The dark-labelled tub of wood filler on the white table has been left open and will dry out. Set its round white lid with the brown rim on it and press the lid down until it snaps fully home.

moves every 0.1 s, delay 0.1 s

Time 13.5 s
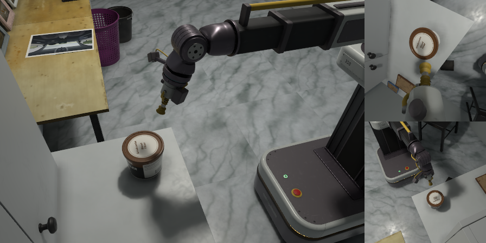C544 R489624392461591484553536577040e528582407

R527487511495500512500
R518492508497500507500
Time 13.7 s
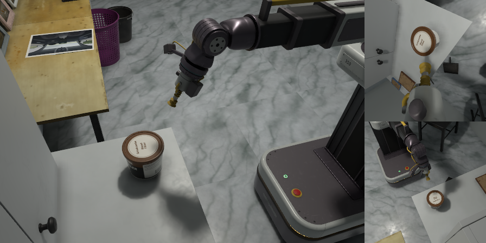C544 R496620395451585481549544575040e540581412

R508497503499500503500
hold
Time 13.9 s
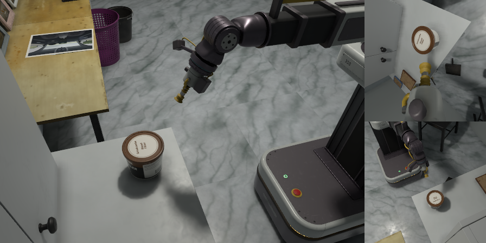C544 R499619396448583480547548575040e547581415

hold
hold
